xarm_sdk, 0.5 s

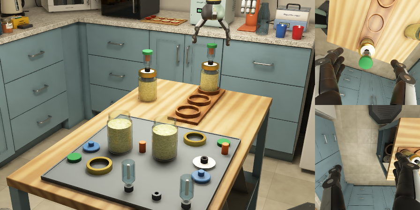R 492 -324 332, 0 0 -100, 0 100 0, 126, tips 0 -75 145, 23 74 147, 0 74 147, -23 74 147. L 599 -1 246, -1 -2 -100, 98 20 -1, 116, tips 0 68 145, 23 -65 147, 0 -65 147, -23 -66 147. Base. Camera 313 1489 615, 30 -87 -40, -94 -33 1
right.set_servo_cartesian([491.7, -323.7, 332.1, 179.9, -0.1, 180.0])
right.set_gripper_position(850)
right.move_thumb(0.0, -75.3, 145.1)
right.move_index(23.0, 73.6, 146.7)
right.move_middle(0.0, 73.6, 146.7)
right.move_ring(-23.0, 73.6, 146.7)
left.set_servo_cartesian([598.8, -1.4, 245.8, -179.2, 0.8, 101.3])
left.set_gripper_position(782)
left.move_thumb(0.0, 68.4, 145.1)
left.move_index(23.0, -65.2, 146.8)
left.move_middle(0.0, -65.4, 146.9)
left.move_ring(-23.0, -65.6, 146.6)
base.move(0.0, 0.0, 0.0)

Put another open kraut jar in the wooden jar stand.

right.set_servo_cartesian([491.7, -322.8, 332.3, 180.0, -0.1, 180.0])
left.set_servo_cartesian([602.3, 107.3, 245.5, -179.2, 0.8, 102.1])
left.set_gripper_position(605)
left.move_thumb(0.0, 54.1, 145.5)
left.move_index(23.0, -52.3, 146.8)
left.move_middle(0.0, -51.7, 146.9)
left.move_ring(-23.0, -52.7, 146.6)
